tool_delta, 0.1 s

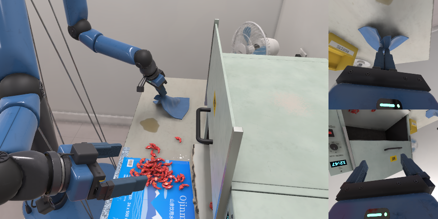R -69 392 372, 76 41 51, -56 0 83, 94. L 2 650 1077, 36 88 30, -65 1 76, 6. Camera 762, 1 57 82, 100 -1 0

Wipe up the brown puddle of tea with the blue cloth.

R500500500 L493495453502499505501
